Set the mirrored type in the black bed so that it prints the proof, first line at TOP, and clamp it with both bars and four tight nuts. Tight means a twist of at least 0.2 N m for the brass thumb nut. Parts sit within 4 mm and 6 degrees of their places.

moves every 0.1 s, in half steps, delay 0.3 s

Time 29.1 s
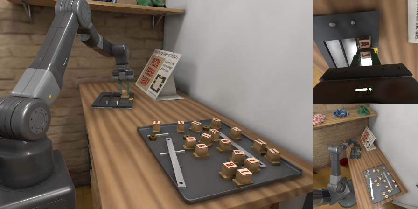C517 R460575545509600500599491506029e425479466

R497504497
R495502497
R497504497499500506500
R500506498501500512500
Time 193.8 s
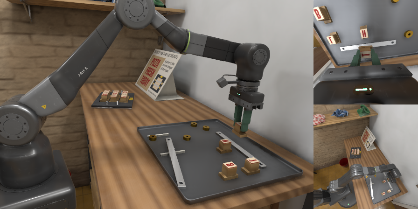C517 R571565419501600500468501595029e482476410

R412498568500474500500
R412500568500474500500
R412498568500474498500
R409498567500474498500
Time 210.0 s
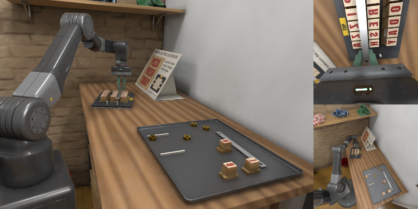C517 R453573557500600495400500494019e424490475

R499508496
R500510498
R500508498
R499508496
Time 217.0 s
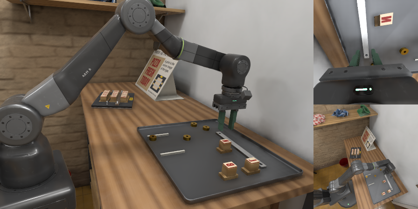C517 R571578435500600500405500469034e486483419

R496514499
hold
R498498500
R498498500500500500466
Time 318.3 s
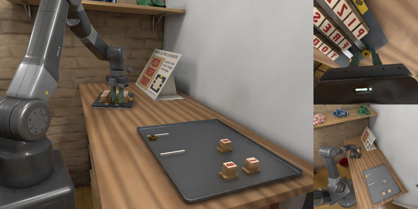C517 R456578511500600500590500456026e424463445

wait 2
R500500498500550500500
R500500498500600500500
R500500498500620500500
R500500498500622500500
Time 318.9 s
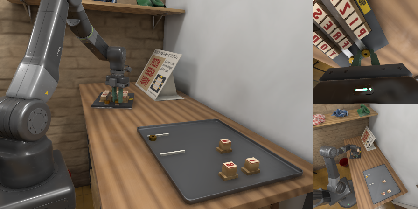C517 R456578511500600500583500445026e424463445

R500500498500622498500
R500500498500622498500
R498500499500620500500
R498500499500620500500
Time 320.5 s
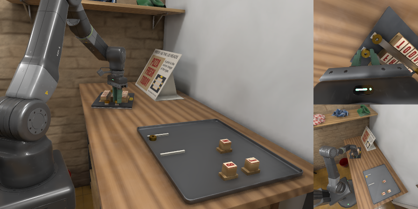C517 R456578511500600499459500591026e424463445

R502500500500622498500
R502500500500622498500
R501500498500622500500
R501500498502622500500
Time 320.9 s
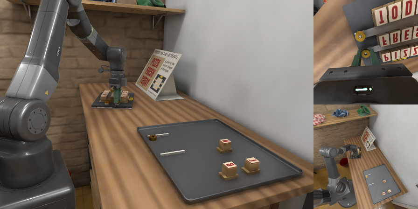C517 R456578511500600499545501589026e424463446

R501500498500622498500
R501500498500614498510
R501500498500572500508
R500500498500520500500
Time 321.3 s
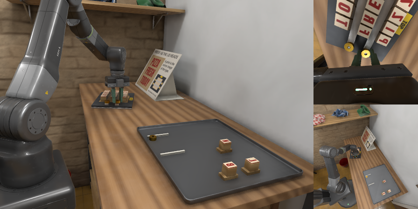C517 R456578511500600500595500531026e424463445

R500500498500456500500
R500498498502404500500
R501496498502382500500
R501498496500378500500
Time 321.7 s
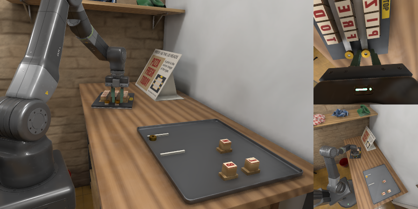C517 R456579511500600499597501523034e424463446

R499500496500378500500
R500498498500378500500
R500496498500378500500
R500498498500380500500
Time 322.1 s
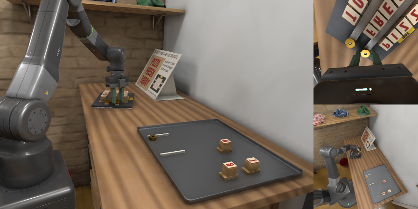C517 R456578511500600500543500590034e424463445

R500498498500380500500
R499498496500378500500
R499498496500378500500
R500498498500378500500
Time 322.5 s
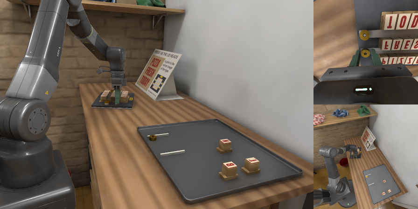C517 R456578511500600500467500594034e424463445

R500498498500378500500
R500498498498378500500
R501498496500380500500
R501498498500380500500
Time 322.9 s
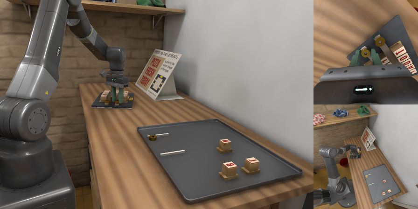C517 R456578511500600500405500532034e424463445

R500498498500378500500
R500498498500378500500
R499498496500378500500
R499498496500378500500
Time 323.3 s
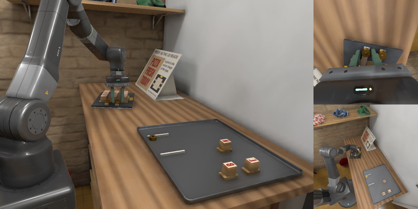C517 R456578511500600500416500446034e424463445

R500498498500378500500
R500498498500380500500
R501498498500380502500
R500498498500378502500
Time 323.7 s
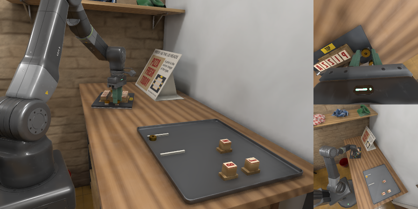C517 R456578511500600500490500401034e424463445

R500500498500378500500
R500498498502386500467
R501498496500428500500
R501498496500472500500
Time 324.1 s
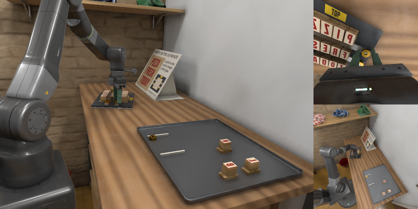C517 R456578511500600499578500438034e424463446

hold
hold
hold
hold
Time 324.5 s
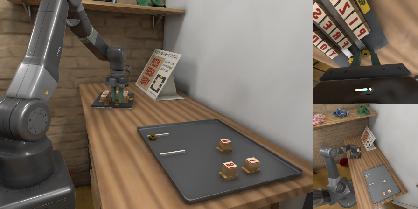C517 R456578511500600499590500457026e424463445

hold
R500498498500550500500
R500498498500600500500
R500498498500620500500
R500498498500620500500
R500498498500622500500
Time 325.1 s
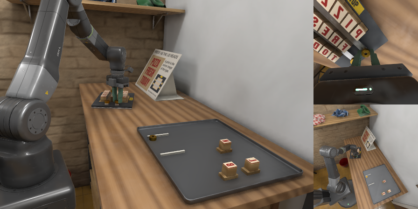C517 R456578511500600499569500428026e424463445

R500498498500622498500
R500498498500622498500
R500498498500622500500
R500498500500622500500
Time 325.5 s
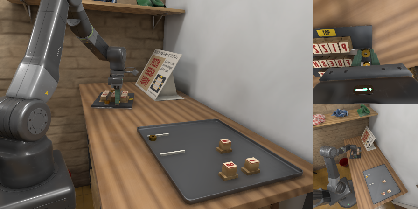C517 R456578511500600500476500403026e424463445

R500498500500622500500
R500498500500620500500
R500498500500620500500
R500498500500622500500
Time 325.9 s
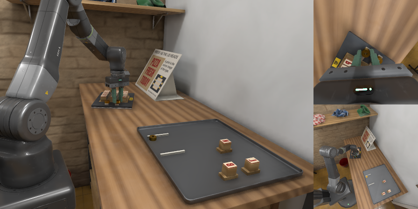C517 R456578511500600499414500449026e424463445

R500498500502622500500
R500498500501622498500
R500498500500622498500
R500498500500622500500
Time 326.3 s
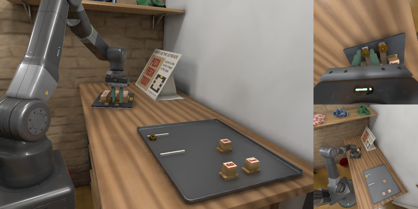C517 R456578511500600500406500535026e424463445

R502498500500622500500
R502498500500622498500
R502498500500622498500
R502498500500622498500
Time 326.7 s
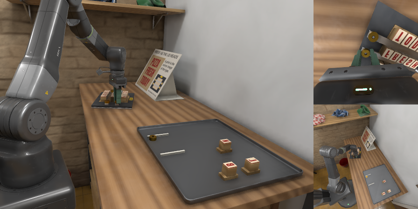C517 R456578511499600499480500598026e424463445

R502498500502622500500
R501498498500620498500
R501498498500620498500
R501498498500622500500
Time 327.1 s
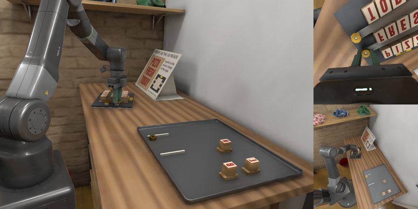C517 R456578511500600500555501583026e424463445

R501498498502614500510
R500498498501572498508
R500498498500520500500
R500498498500456500500
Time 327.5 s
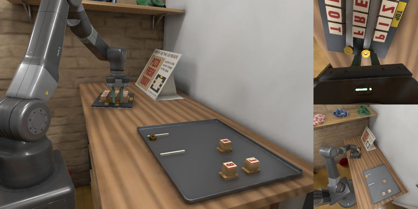C517 R456578511500600500599500511026e424463445

R501500498500406500500
R500500498500382500500
R500498498500378500500
R499498496500378500500
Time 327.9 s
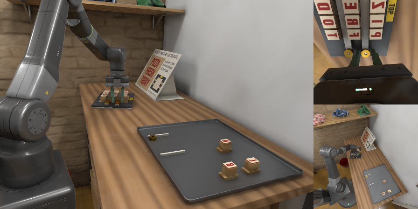C517 R456578511500600500594500533034e424463446

R499498496500378500500
R500498498500378502500
R500498498500380502500
R501498498500380500500
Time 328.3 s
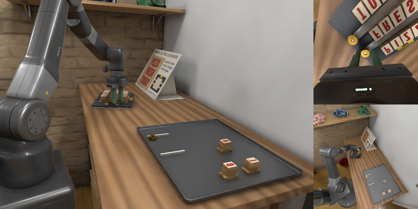C517 R456578511500600499532500595034e424463446

R499498496500378500500
R499498496500378500500
R500498498500378500500
R500498498500378500500
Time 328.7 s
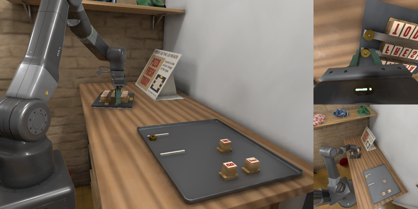C517 R456578511500600499437500578034e424463446

R500498498500378502500
R499498496500380502500
R501498498500380500500
R501498498500378500500
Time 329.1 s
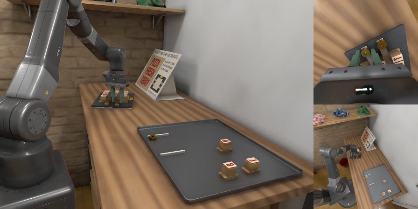C517 R456578511500600500400500499034e424463445

R500498498500378500500
R499498496502378500500
R499498496502378500500
R500498498500378500500
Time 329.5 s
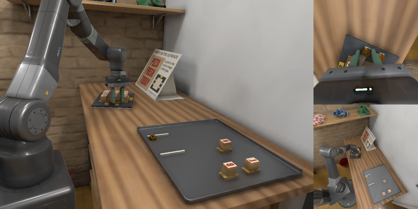C517 R456578511500600499430499429034e424463446

R500498498500380500500
R500498498500380500500
R501498496500378500500
R500498498500378500500
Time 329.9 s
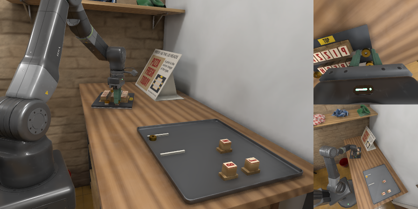C517 R456578511500600500512500401034e424463445

R500498498500386502467
R500498498500428502500
R501498498500472500500
hold
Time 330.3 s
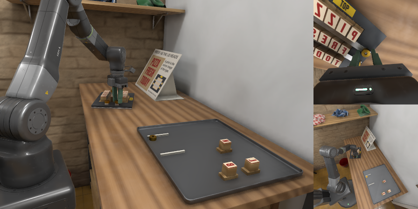C517 R456578511500600499588500452034e424463445

hold
hold
hold
hold
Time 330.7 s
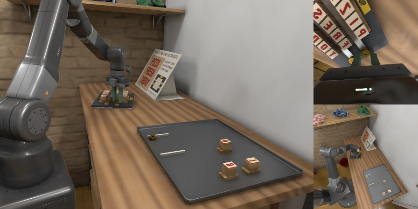C517 R456578511500600499590500457026e424463445

R499498496502550500500
R499498496502600500500
R499498496500620500500
R499498496500620500500
R498498499500622500500
R498498499500622500500
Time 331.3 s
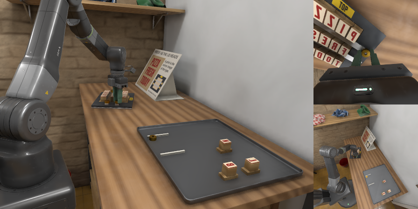C517 R456578511500600500542500409026e424463445

R498498499500622500500
R498498499500622500500
R498498500500622500500
R498498500500620500500
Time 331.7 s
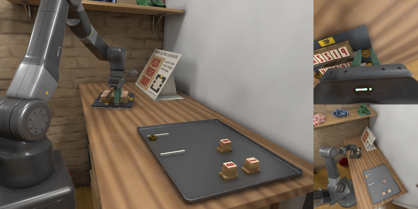C517 R456578511500600500465500406026e424463445

R498498500500620500500
R498498500500622500500
R500498500502622500500
R500498502502622500500
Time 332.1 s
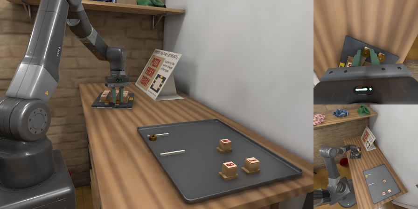C517 R456578511500600499405500468026e424463445

R500498502502622500500
R500498502502622500500
R500498502500622498500
R502498500500622498500
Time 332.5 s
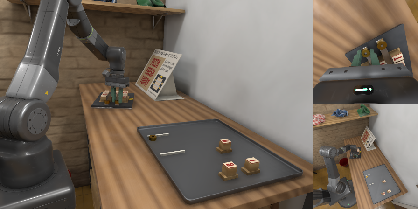C517 R456578511500600499416500555026e424463445

R502498500501622498500
R502498500501622498500
R502498500502620500500
R502498500500620500500
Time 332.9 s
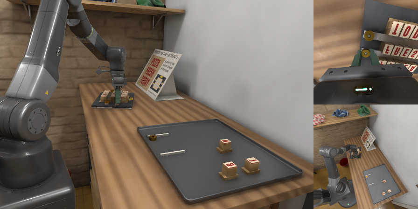C517 R456578511500600499502501600026e424463445

R501498498500622500500
R501498498500622498500
R501498498500622498500
R501498498500614498510
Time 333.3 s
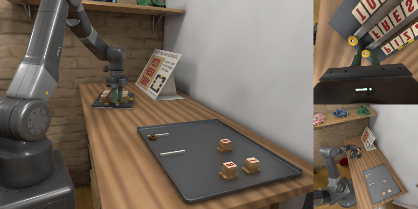C517 R456578511499600500572501569026e424463445

R501498498502574500508
R501498498502520500500
R499498496500454498500
R499500496500404498500
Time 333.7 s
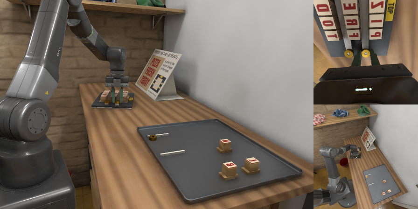C517 R456578511499600500600501501026e424463445

R500500498500384500500
R500498498500380500500
R500498498500378500500
R500498498500378500500
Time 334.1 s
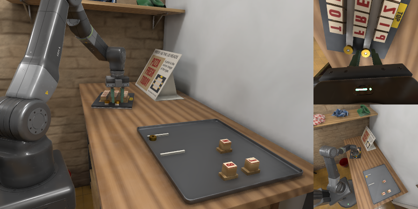C517 R456578511500600500585500553034e424463445

R500498498500378502500
R499498496500378502500
R499498496500378500500
R500498498500378500500
